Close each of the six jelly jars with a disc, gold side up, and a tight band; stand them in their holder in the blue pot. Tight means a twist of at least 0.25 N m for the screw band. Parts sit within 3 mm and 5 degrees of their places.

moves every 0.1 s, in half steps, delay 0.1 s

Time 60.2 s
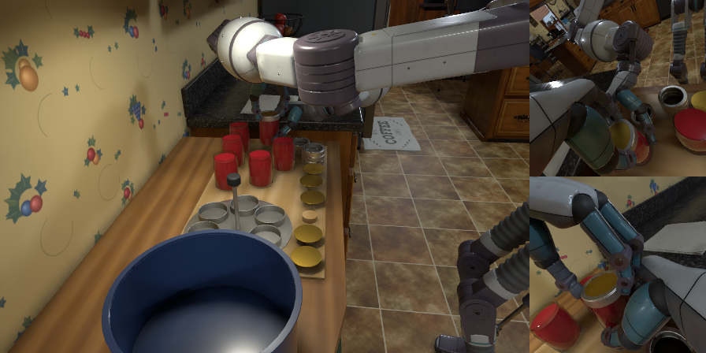C530 R501621527428560466458501591059t525517654i529596654m505595654e627584606 L501604528500600499413500451058t525483653i533405655m508405655e527544422

Rt499499500m500501500 L502498502500510500500t496469494i499512498m500515496
Ri500499500 L504496503500510500500t501469495
R504496501t500496500i500502500m500503500 L504488503t503470495
R519484509t499494499i501506500m500508500 L504460503500496500500
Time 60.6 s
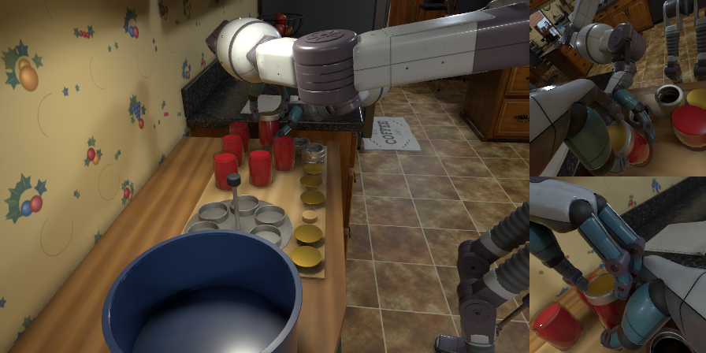C530 R501621527428560465457501590063t525515654i528600654m505597654e628584607 L500604527501600499411500455057t515483653i535407655m509403655e527544424

R539470519t498494499i501509500m501512500 L504424503500490500500t504470495e497464483
R562456529500496498500t497496499i502508500m501507500e545470548 L502388500e494444487
R578452531500490500500t498499500i501502500m501502500e563462559 L504372490500494500500t506470495e495440483
R584454530500484502500i500498500e578456566 L503374470500488500500e499444457
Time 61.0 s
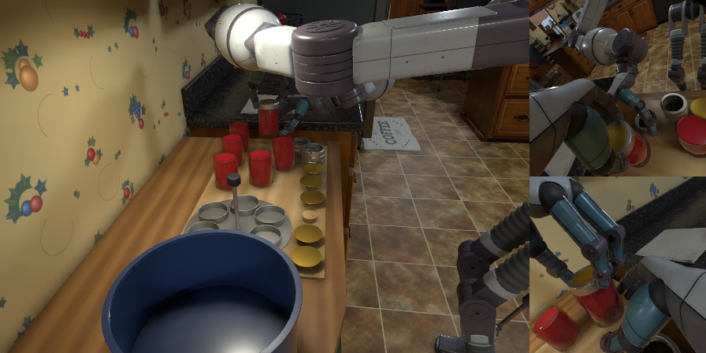C530 R508616530429560464456501590079t523509653i529609654m505608654e633581612 L501592528501600499412500452057t516483653i535407655m509403655e526538422

R581466526500478502500e585458563 L502394441500478498500e503456423
R566476517500478502500e577464551 L502428405500468498500e512474382
R547486508500482502500e559474534 L502460381500460498500t505469495e525488352
R524492502t499500500 L502484368500456498500e539496338
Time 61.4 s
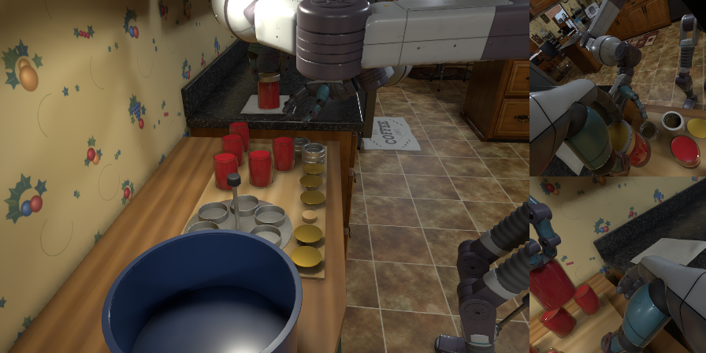C530 R524608535433559455445500583078t522509653i530607654m506607654e649573624 L501571518501600499420500440058t517483653i535407655m509403655e527529408

R508498499 L502494367500454498500e549498342
L504500369500452498500e558502347
L503498371500454498500e569500351
L505496371500454500500e576496363
